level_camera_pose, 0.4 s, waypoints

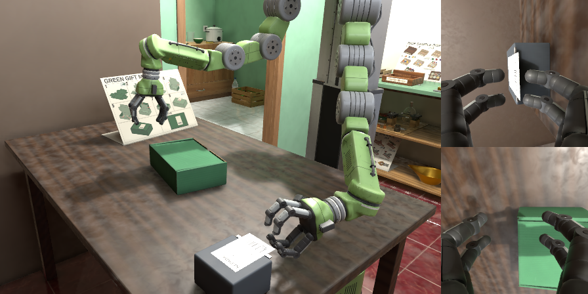R -256 375 1263, -11 99 -6, 88 12 46, 73, tips 18 -44 147, 18 45 146, -18 45 146, -18 -44 147. L 114 458 674, -92 20 -35, 19 98 7, 23, tips 18 20 131, 18 -20 131, -18 -19 130, -18 20 130. Base. Camera 544, 1 35 94, 100 -2 0
R436594566489599494588512546073t500500500i500500500m500500500r500500500 L529615418408520465519598507023t500500500i500500500m500500500r500500500 B500500500

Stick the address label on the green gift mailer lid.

R436594566489599494588512546074t500499500 L521617416409520465519598507023m500500501r500501501
